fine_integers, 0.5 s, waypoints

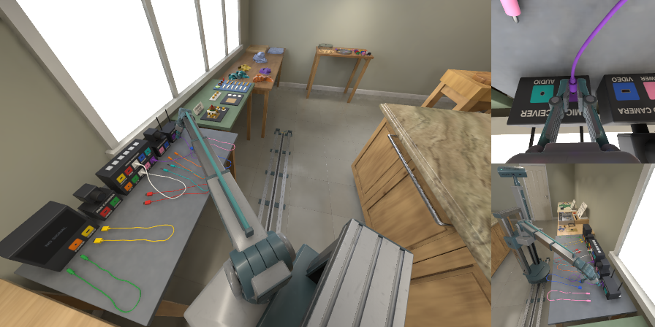R 1041 -324 54, 45 22 -87, -44 90 0, 11. Base. Camera 7 109 805, 45 -52 -73, -76 -65 0
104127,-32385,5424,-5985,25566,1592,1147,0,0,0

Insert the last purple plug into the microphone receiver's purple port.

106343,-31285,5224,-5972,25600,1669,0,2,-2,3
